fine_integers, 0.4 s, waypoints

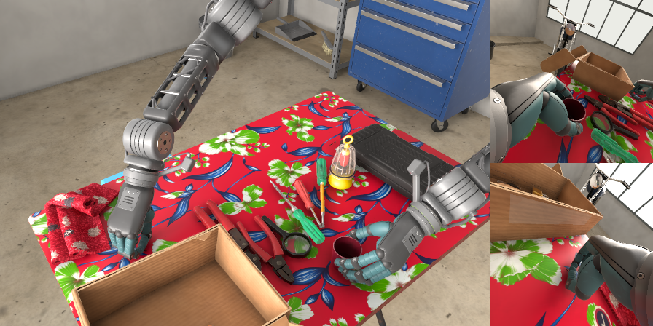R 654 -458 -3, 6 1 -100, 100 -3 6, 0, tips 17 40 106, 19 51 108, 7 44 73, -10 40 65. L 563 -79 35, 1 -81 -59, -100 -1 0, 44, tips 15 -15 124, 20 -72 125, 4 -75 125, -13 -71 122. Base. Camera 1099 -98 658, -74 -24 -63, -31 95 0
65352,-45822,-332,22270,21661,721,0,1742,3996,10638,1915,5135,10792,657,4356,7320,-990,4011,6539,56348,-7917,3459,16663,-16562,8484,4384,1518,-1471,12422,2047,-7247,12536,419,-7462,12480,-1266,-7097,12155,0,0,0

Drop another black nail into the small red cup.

65246,-45850,1896,22264,21656,711,31,1875,4477,10347,2045,4611,10494,660,4365,6891,-990,4115,6205,56309,-7913,3450,16662,-16557,8481,2922,1515,-2696,12282,2109,-6517,12369,425,-7234,12427,-1243,-6837,12102,1,3,1
